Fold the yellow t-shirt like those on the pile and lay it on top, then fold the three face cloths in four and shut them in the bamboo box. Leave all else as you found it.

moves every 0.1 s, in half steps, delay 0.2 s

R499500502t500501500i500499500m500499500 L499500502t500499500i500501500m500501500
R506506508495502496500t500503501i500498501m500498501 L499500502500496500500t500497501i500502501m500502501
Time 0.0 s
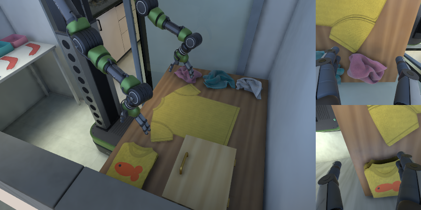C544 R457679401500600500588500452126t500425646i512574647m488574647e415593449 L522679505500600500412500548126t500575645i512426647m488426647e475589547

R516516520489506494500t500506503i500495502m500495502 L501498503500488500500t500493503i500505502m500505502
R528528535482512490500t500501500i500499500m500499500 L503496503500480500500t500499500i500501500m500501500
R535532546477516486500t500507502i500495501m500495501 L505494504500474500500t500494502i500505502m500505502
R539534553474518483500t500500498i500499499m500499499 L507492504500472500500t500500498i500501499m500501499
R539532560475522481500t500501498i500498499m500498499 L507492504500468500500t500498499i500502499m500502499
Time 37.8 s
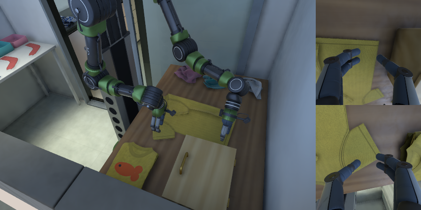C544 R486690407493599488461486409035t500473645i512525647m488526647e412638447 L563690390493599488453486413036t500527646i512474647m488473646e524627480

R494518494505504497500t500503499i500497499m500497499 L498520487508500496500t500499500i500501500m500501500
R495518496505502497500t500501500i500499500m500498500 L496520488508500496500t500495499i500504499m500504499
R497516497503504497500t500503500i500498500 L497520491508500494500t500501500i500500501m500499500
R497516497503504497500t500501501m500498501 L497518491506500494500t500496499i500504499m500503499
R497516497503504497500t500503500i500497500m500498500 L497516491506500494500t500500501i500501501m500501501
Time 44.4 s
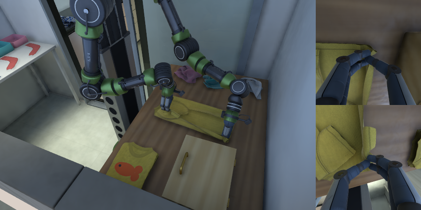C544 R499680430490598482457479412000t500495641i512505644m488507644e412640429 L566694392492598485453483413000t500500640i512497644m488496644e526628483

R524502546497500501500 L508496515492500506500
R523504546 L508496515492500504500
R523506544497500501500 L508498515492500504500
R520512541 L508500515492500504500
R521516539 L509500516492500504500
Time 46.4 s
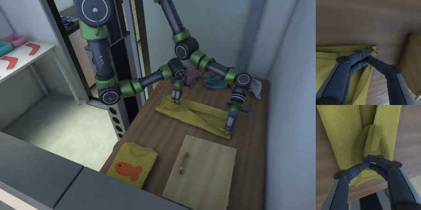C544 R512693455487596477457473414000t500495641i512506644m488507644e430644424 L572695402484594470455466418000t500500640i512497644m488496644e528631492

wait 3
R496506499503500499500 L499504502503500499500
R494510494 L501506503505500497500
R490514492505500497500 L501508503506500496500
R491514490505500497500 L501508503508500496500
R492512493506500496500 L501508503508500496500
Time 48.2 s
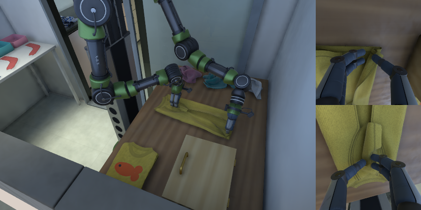C544 R511696453493599487456485411015t500483646i512516647m488516646e423643424 L572696403492598484453482414017t500518645i512484647m488484646e527630488

R497492497511500493500i500504500 L496490494516500491500i500496500m500496500
R495488496513500494500t500495500i500505500m500505500 L494488494518500491500t500504500i500495500m500495500
R496486494511500493500t500496500i500504500m500504500 L492486493518500491500t500504500i500496500m500496500
R494484494511500493500t500495500i500505500m500505500 L492484493518500489500t500504500i500496500m500496500
R494484494511500493500t500497500 L491482490516500491500m500497500
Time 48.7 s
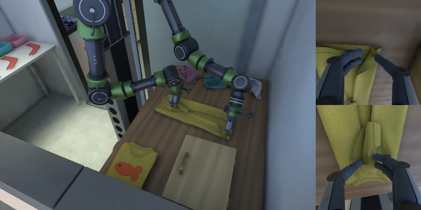C544 R510694452497600495455494411029t500476645i512523647m488523646e419642424 L572694402497600495452495412030t500524645i512477647m488477646e526629485

R496488494i500502500m500502500 L494486494511500493500i500498500
Lt500501500
L498498499503500497500
hold
hold
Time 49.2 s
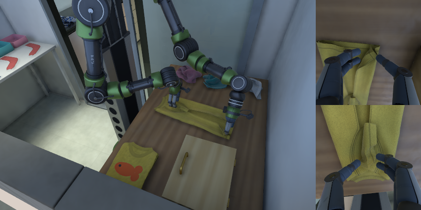C544 R510691451500600499455499411036t500473645i512526647m488526646e417641425 L571692401502600503452503412036t500527645i512474647m488474646e526628483

hold
R501502492508500496500 L491502495507500498500
R504502482515500492500 L482504490513500494500
R506504477521500488500 L478506484518500491500
R506504477523500487500 L478506484520500490500
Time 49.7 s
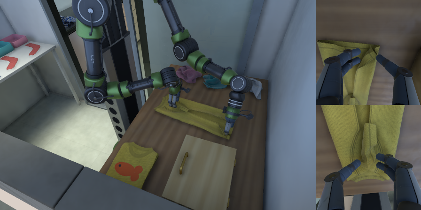C544 R510691450501600502455503411036t500473645i512526647m488526646e416641425 L570692400503600505452506412036t500527645i512474647m488474646e525627481

R504506482526500486500 L483508488521500488500
R503506486523500487500 L487510494519500487500
R502510494518500489500 L492514499513500492500
R504512501 L495516503508500494500
R504514508 L499518508
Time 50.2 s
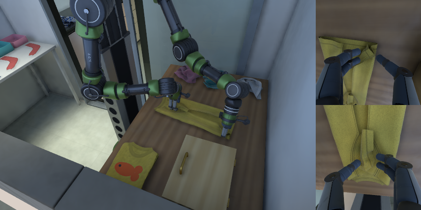C544 R511692447510598518456520412036t500473645i512526647m488526646e412640430 L567694398510598518453521414036t500527645i512474647m488474646e524624476

R505514510 L504518512
R506510513 L508512515
R508506515 L509508518
R508504520 L510504520
R511502525 L511502523
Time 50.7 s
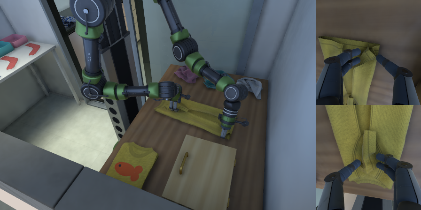C544 R512694449511597520457523413036t500473645i512526647m488526646e413640430 L568696400511597520453523414036t500527645i512474647m488474646e524624476

R511502529 L513500525
R514500532 L516500529
R514502534 L518500529
R516500535 L517502531
R516502535 L518500529
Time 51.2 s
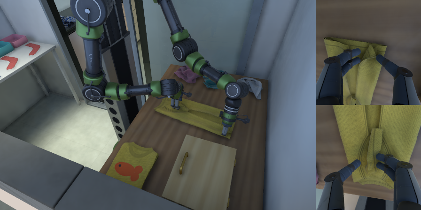C544 R515694454511597520457522413036t500473645i512526647m488526646e415641428 L571696405511597520453523414036t500527645i512474647m488474646e524626479

R516502535 L518502529
R515502537 L518502529
R516502539 L516502529
R518502540 L514502526
R518502542 L516500527
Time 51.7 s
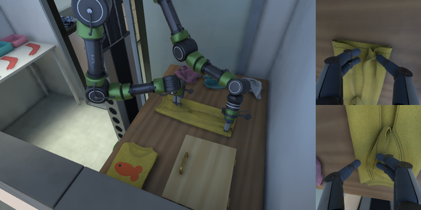C544 R518694460511597520457522413036t500473645i512526647m488526646e418642426 L574696410511597520453523414036t500527645i512474647m488474646e525628482

R518502542 L516500527
R516502541 L516500527
R515502537 L514502526
R511502531 L514502526
R505500523503500499500 L513498525497500503500
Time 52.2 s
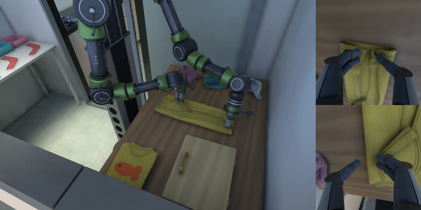C544 R522694468511597520457522413036t500473645i512526647m488526646e424643424 L578696415511597520453523414036t500527645i512474647m488474646e525630485

R502494518505500497500 L511494525492500504500
R499488515508500496500 L510488527490500505500
R498480512508500494500 L508482526490500505500
R496474511508500494500 L506476527489500507500
R494468511508500494500 L506470527489500507500
